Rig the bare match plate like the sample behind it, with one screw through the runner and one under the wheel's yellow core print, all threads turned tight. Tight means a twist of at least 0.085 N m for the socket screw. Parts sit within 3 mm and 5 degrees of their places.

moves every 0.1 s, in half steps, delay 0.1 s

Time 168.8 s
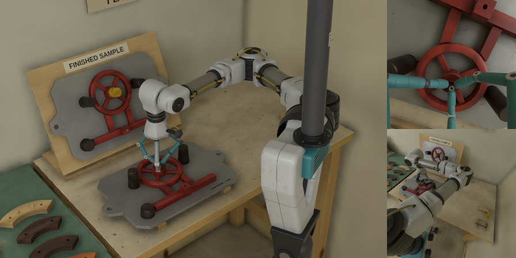C534 R468776599500600500432500426011t500487667i510506667m490506667e547704647

R500498497502352499500
R500496497500352500500
R500498497500350500500
R500498497500350500500e504494502
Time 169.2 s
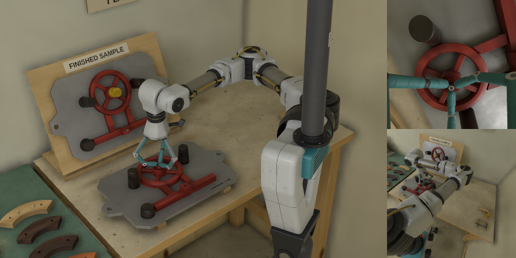C534 R468776599500600500497500400011t500487667i510506667m490506667e546703647

R500498497502350499500
R500498497502352499500
R500498497500352500500t500503500i498499500m502499500
R500498497500352500500t500505500i496498500m504498500e504494502
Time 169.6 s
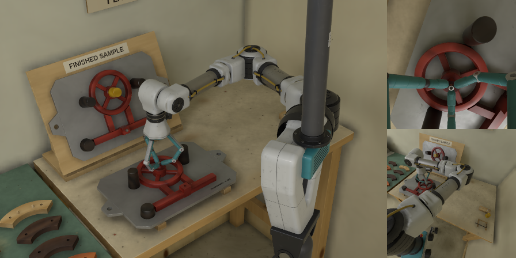C534 R468777599500600500578500437011t500488667i510506667m490506667e546703647

R502498499500352500500t500505500
R500498497500352500500t500499500i500500501m500500501
R502498496502366499500t500502498i498498498m502499498
R502498496500442500500t500505496i495496496m505497496
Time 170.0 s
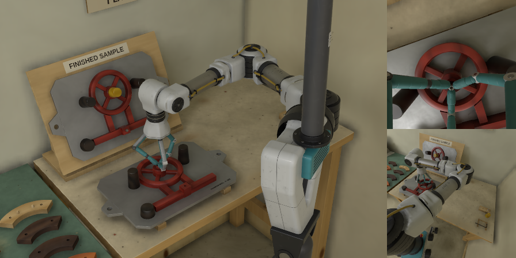C534 R468776599500600500599500512007t500490668i508506668m491505668e546702647

R500498497501530502500t500507496i493495495m508496495e504498502
R500498497501600502500
R500498497500634500500i494496497m506497497
R500498497500646500500
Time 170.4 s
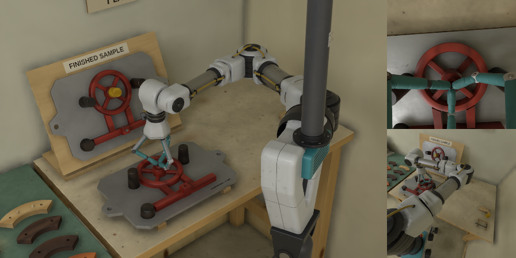C534 R468776599500600500600500491004t500491666i508504666m493504666e546702647

R502498499498650501500e507504503
R500498497500652500500
R502498496500652500500
R502498496500652500500
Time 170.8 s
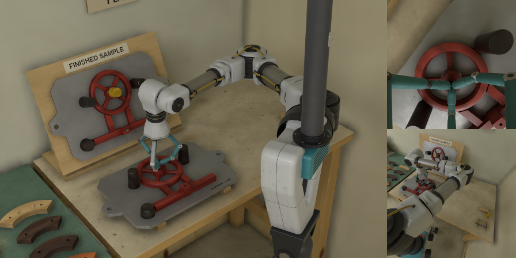C534 R468776599500600500561500421004t500491666i508504666m493505666e546703647

R502498496501652502500e503506500
R503498498501652502500
R502498496501652502500
R500498497498652501500e503506500
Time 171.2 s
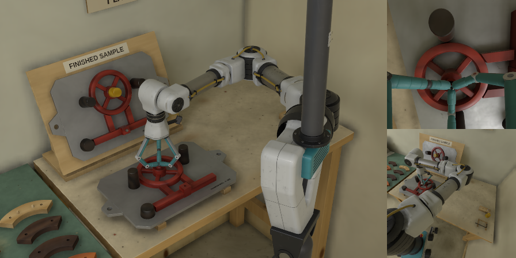C534 R468776599500600500483500402004t500491666i508504666m492505666e546704647

R500498497498652501500
R500498497498652501500
R502498496500652500500t500503499i495499498m504497498
R502498496500652500500t500502499i496499499m503498499e503506500
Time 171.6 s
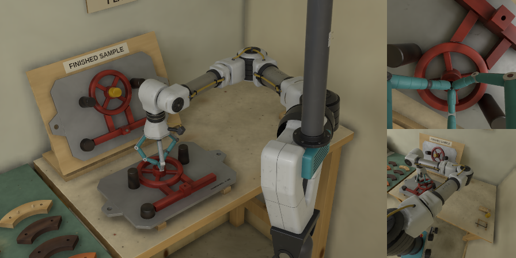C534 R468776599500600500410500456004t500491667i508504666m492505666e547705647

R502498496500652500500
R500498497501652502500
R500500497501652502500m504497498e504506502
R500500497500652500500i496498498
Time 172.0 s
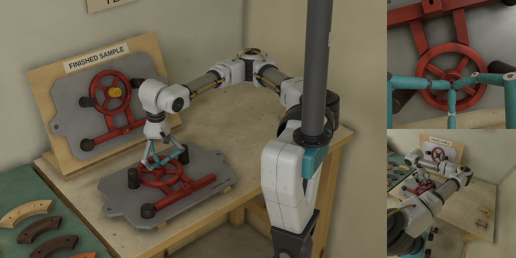C534 R468776599500600500404500527005t500491667i507505667m492505667e546706646

R500498497500652500500
R500498497498654501500
R502498496501654502500e506508501
R503498498501652502500
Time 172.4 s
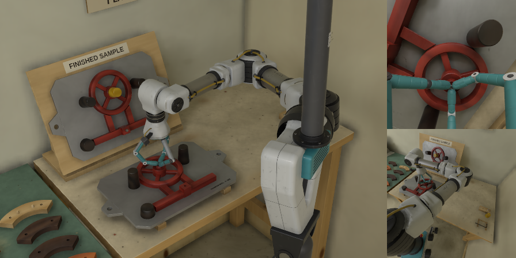C534 R468776599500600500466500594005t500491667i507505667m492505667e546707646

R502498496500644500500
R502498496500606500500
hold
hold
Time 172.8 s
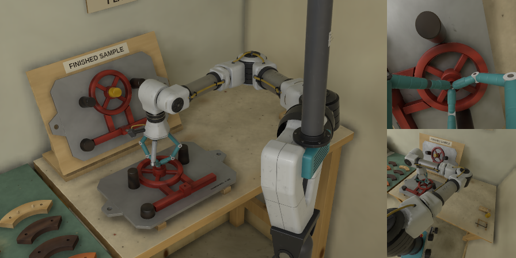C534 R468776599500600500528500596005t500491667i508504667m493505667e546708646

hold
hold
R500498497
Rt500502499i496499498m502498498
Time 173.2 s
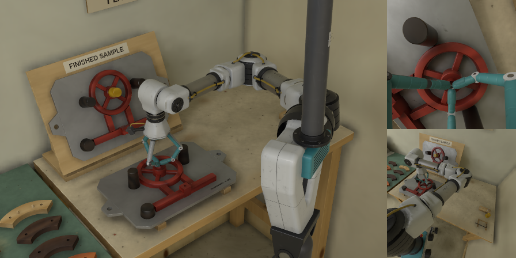C534 R468776599500600500532500595005t500491667i508504667m493505667e546708646

Rt500501500i499500500m501499500
R500498497501490502500t500499500i501500500m499500500
R500498497501454502500t500498500i501501500m499501500e505492504
R500498497500410500500t500498500i502501500m498501500
R500498497500376500500
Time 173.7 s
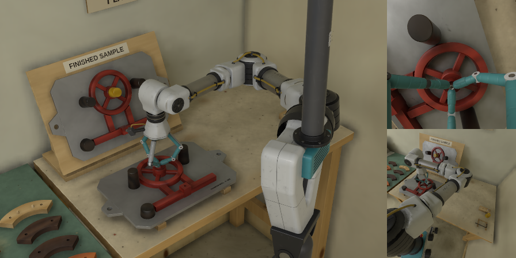C534 R468776599500600501512500599009t500489667i509506667m491505667e546707646

R500498497500358500500
R502498499500352500500e504492502
R502498499502350499500
R500498497502348499500t500499500m499500500
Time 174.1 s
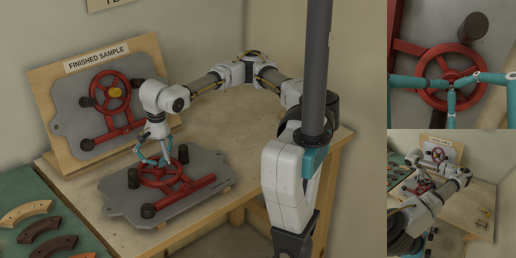C534 R468777599500600500438500579010t500489667i510506667m490506667e547706646

R500496497502348499500
R500496497502348499500e501490502
R500496497502348499500
R500498497500348500500
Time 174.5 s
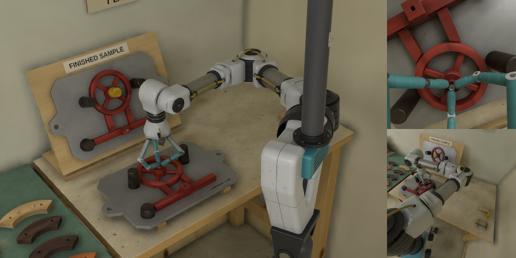C534 R468776599500600501400500507011t500488667i510506667m489506667e547705646

R500498497500348500500
R500498497502348499500e500492500
R500498497502348499500
R500498497502348499500
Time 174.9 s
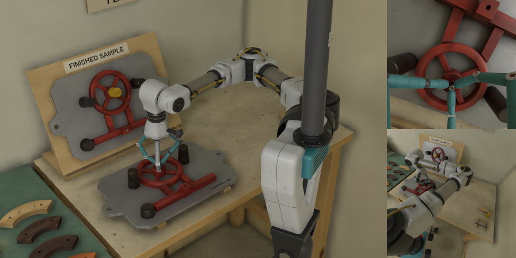C534 R468776599500600500428500431011t500488667i510506667m489506667e547704647

R500498497502348499500
R500498497502348499500e501492502
R500498497502348499500
R500498497502348499500
